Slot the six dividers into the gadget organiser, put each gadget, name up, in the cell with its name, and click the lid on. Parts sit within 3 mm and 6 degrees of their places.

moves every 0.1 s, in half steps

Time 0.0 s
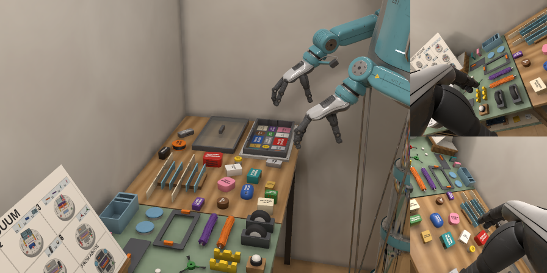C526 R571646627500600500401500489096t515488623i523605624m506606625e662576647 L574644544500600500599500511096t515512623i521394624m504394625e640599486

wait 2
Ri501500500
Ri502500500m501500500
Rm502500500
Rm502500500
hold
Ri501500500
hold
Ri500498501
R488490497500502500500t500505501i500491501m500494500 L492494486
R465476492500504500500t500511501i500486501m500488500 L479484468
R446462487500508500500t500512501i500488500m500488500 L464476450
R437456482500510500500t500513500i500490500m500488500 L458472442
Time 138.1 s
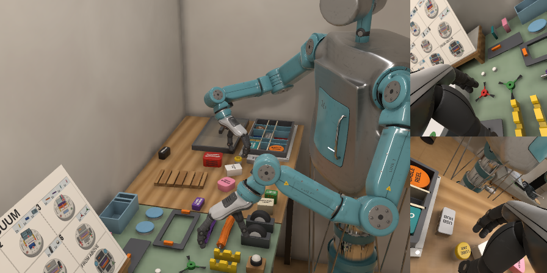C526 R526706653500600500570500428052t515513624i524580625m507580625e570653694 L507690500500600500598500521096t515512623i521394624m504394625e597668488

Re513542466
hold
hold
hold
R500512500t500502500i500498500m500498500
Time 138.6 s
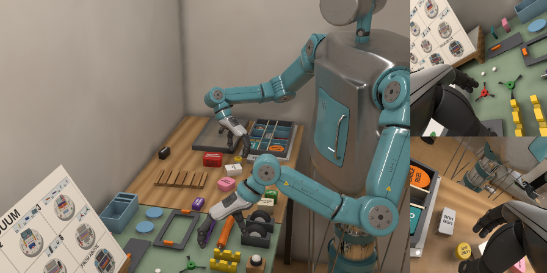C526 R526706653500600500570500428052t515513624i524580625m507580625e572658690 L507690500500600500598500521096t515512623i521394624m504394625e597668488

R500524500t500505500i500495500m500495500e497492508
R500532500t500505500e492486512
R498530501t500505500i500495500m500495500e492486512
R500526500t500504500i500495500m500495500e497494503
R500522500t500504500i500495500m500495500
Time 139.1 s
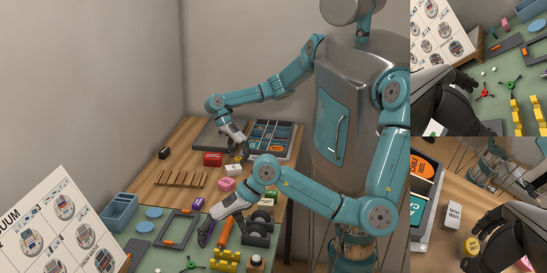C526 R526713653500600500570500428039t515519624i524573625m507574625e571656691 L507690500500600500598500521096t515512623i521394624m504394625e597668488

R502514499t500504500i500495500m500495500
Rt500504500i500495500m500495500
R500500500t500504500i500495500m500495500
Rt500504500i500495500m500495500
Rt500504500i500495500m500495500
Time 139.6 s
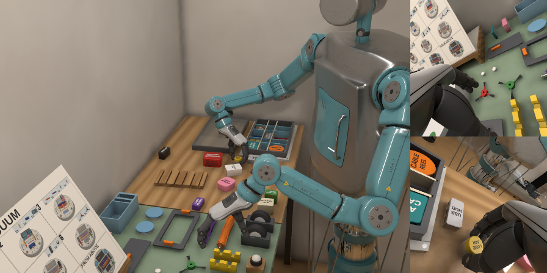C526 R526715653500600500570500428026t516524624i524566625m507566625e571657691 L507690500500600500598500521096t515512623i521394624m504394625e597668488

Rt500504500i500495500m500495500
Rt500501500i500499500m500499500
R500498500t500505499i499498499m500499499
R500484500t500509498i499497499m499497498
R500466500500502500500t501512497i499495498m499495498
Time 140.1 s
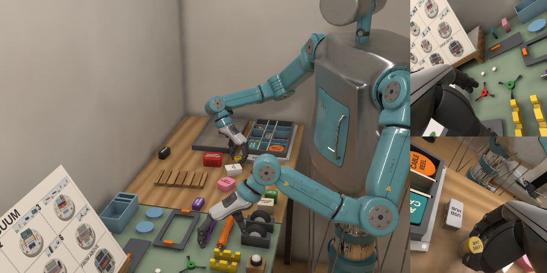C526 R526713653500600500570500428023t515526624i524564625m507563625e571656691 L507690500500600500598500521096t515512623i521394624m504394625e597668488

R503450503500506500500
R509444511500512500500i499494498m500495498e509460540
R525450530500528500500e536444560
R541462547499546498500e573448564
R552478556497554499500e599464549
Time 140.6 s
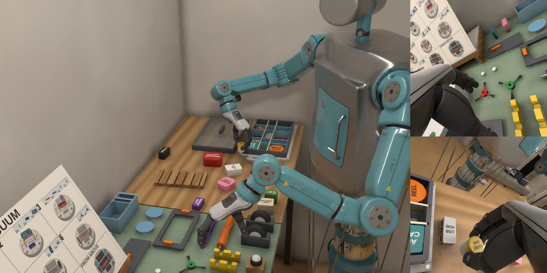C526 R531701658500600500553500415021t515527624i524564625m506563625e579646703 L507690500500600500598500521096t515512623i521394624m504394625e597668488

R553490559500556500500e613490526
R553498564500556500500e620504507
R554500566499556498500
R555500567500554500500
R554502566502554499500
